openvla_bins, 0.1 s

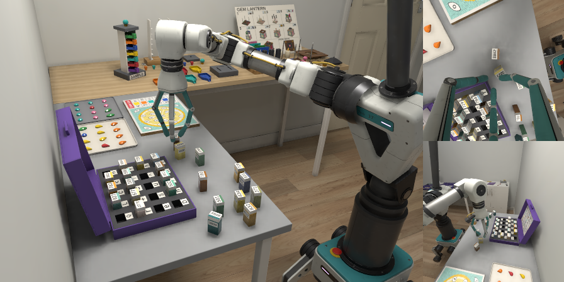R -114 -18 1053, -3 87 48, 88 25 -40, 30, tips 0 -21 199, 19 11 199, -18 11 199. Base. Camera 594, 3 -87 -49

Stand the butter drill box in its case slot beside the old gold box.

130 131 130 127 126 128 43 128 128 128 128 128 128 128 128 128 128 128 128
